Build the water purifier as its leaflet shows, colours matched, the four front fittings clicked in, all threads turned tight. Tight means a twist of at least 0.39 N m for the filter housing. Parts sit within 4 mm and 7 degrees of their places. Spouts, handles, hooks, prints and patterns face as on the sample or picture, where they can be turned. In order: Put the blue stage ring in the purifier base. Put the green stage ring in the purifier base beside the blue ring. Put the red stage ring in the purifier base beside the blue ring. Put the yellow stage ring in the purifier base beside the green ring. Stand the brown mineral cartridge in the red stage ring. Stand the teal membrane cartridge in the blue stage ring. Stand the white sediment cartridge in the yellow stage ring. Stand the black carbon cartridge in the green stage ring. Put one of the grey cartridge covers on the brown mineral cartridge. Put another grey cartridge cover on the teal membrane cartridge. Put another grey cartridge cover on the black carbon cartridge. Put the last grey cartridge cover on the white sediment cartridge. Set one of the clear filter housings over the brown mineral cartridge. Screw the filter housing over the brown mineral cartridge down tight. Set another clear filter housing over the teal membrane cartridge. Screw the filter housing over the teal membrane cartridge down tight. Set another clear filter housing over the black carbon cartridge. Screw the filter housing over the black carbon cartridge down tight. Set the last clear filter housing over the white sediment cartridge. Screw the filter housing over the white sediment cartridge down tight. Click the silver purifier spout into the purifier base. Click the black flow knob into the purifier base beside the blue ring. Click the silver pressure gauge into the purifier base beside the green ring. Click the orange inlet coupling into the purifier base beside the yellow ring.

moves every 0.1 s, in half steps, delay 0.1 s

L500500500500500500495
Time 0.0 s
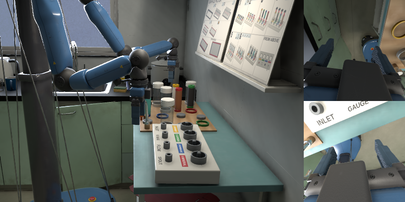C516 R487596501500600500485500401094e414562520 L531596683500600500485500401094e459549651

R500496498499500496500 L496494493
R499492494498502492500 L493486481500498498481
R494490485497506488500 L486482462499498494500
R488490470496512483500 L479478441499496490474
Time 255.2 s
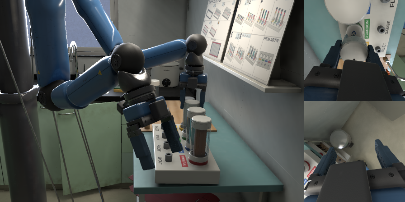C516 R507575385537588470437500422094e428557447 L537581492500600500403500525060e468539530

hold
hold
L500500502500500500500
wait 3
L500500502500500500510
L500498502500498500507
hold
hold
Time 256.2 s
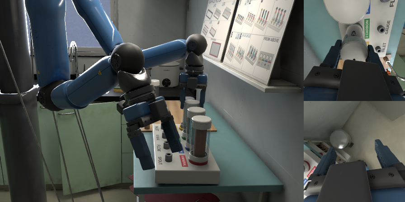C516 R507575385537588470437500422094e428557447 L537581492500600500403500526060e468539530

hold
L500500500500500500500
L500500498500496500500
L500498498500480500500
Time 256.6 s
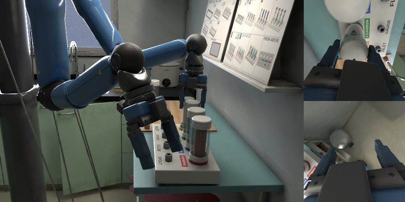C516 R507575385537588470437500422094e428557447 L537581493500600500403500526067e468539530

L498496498500456500500
L498496500500432500500
L500496502500422500500
L500498502500434500500
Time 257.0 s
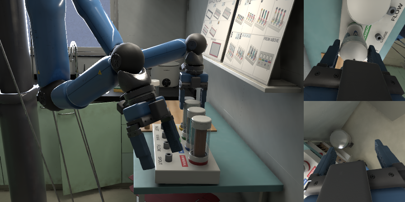C516 R507575385537588470437500422094e428557447 L537580492500600500401500486067e468539530

L500498500500456500500
L500498500500480500500
hold
hold
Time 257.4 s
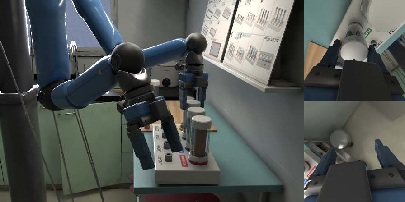C516 R507575385537588470437500422094e428557447 L537580493500600500408500460067e468539530

L498484500
L500468500
L502464500496498494500
L502466502492496488500
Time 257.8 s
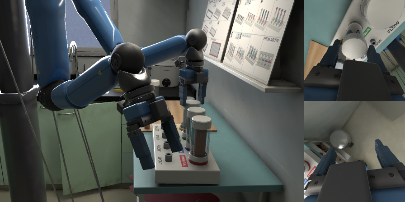C516 R507575385537588470437500422094e428557447 L537575492501600499408501460067e469538529

L502468512490496482500
L505472526489494480500
L504480558490488482500
L502488590492484486500
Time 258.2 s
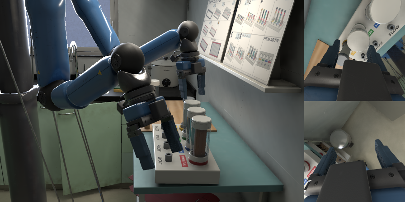C516 R507575385537588470437500422094e428557447 L538569497515599492411510455067e464542533

L501494606494482490500
L501498608496482492500
L501500608498482492500
L501500608498482494500
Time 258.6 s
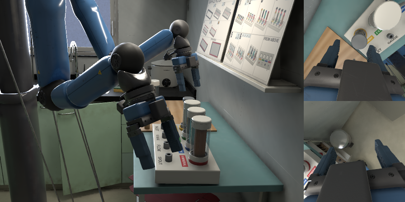C516 R507575385537588470437500422094e428557447 L538568520524597490419514443067e457548544

L499500606498482496500
L499500608500482496500
L499500608500482498500
L499500608500482500500
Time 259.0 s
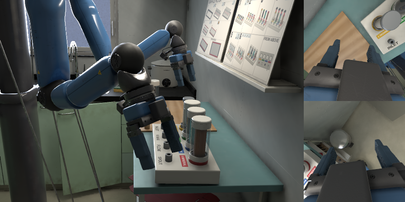C516 R507575385537588470437500422094e428557447 L538568544528595492428516432067e452551553

L499500608500482502500
L499500608500482502500
L499500608500482500500
L499500608498482500500
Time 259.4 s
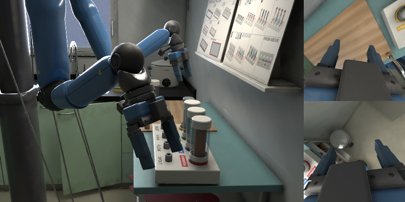C516 R507575385537588470437500422094e428557447 L538568568528596495438514423067e452551560

L499498608498482502500
L497500608498482504500
L497500606498482504500
L497500606496482504500
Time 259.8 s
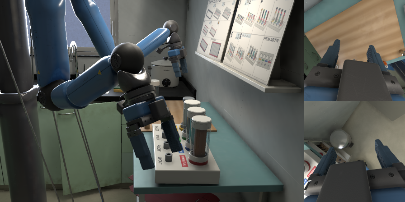C516 R507575385537588470437500422094e428557447 L537568593527596496449511415067e455549568

L497498606494482506500
L497500606494482506500
L497500606494480506500
L497498606492480506500
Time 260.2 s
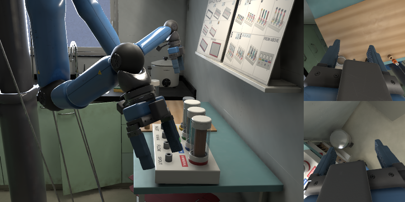C516 R507575385537588470437500422094e428557447 L537568616524597495461505408067e460544579

L497498608494482502500
L499500606498482498500
L499500604500482496500
L499498598502482494500
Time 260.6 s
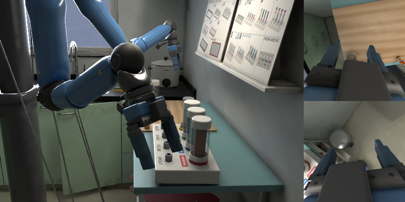C516 R507575385537588470437500422094e428557447 L536568640523597494475500403067e464536593

L500498582502486496500
L500498562500490498500
L499498542500494500500
L499498526500496500500
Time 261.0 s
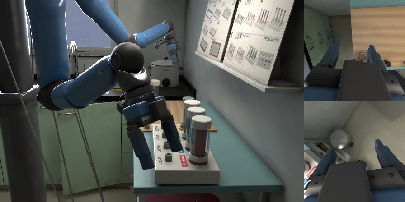C516 R507575385537588470437500422094e428557447 L536568657526597496484500401067e466529603

L500498512500498500500
hold
hold
hold
B499500500
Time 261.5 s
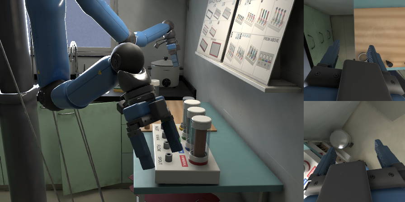C516 R507575385537588470437500422094e428557447 L536568659526597496485500401067e467526605

B492497500
B479492499
B465486499
B454482498
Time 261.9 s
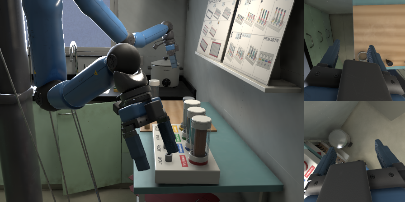C516 R503576383536588470437499422094e424557445 L533569657525597496485500401067e463526603

B449480498
B450481498
B457484499
B469488499
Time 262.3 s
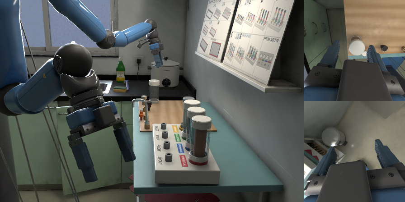C516 R477575371537588470437500423094e403557435 L509566645526596497485501401067e443526593

B484494499
hold
hold
hold
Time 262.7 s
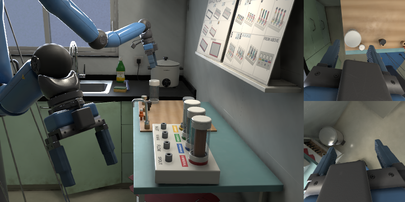C516 R472575368537588470437500423094e394557431 L504567643526596496485500401067e434527589

hold
hold
hold
hold
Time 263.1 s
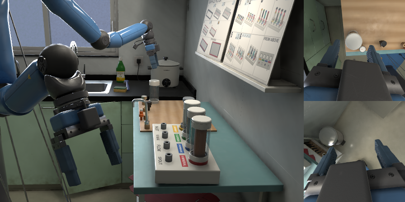C516 R473575369536588470437500423094e395557432 L505568643526597496485500401067e435526589

hold
hold
hold
L502510500
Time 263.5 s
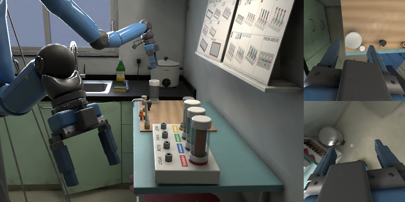C516 R473575369536588470437500423094e395557431 L505568643526597496485500401067e434526589

L500520498
L498536498
L500546500
L502548500
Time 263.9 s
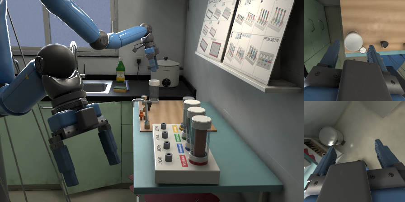C516 R473575369536588470437500423094e395557432 L505574643526597496484500401067e434527589

L502544500
L500534500
L498522500
L498510500
